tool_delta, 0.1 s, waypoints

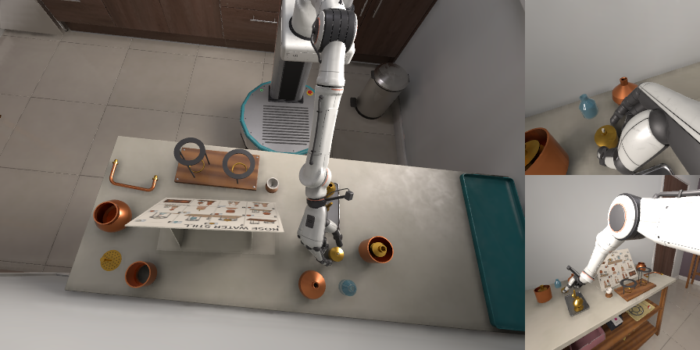R 295 910 66, 60 68 -42, -58 0 -82, 32, tips 22 30 176, 21 105 178, 9 62 105, -14 57 94, -31 55 85. Base. Camera 940, 4 93 36, 100 -5 0

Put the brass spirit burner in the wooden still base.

R497500505499500500494t500503500i500495500m500500500r500500500l501500499 B500500500
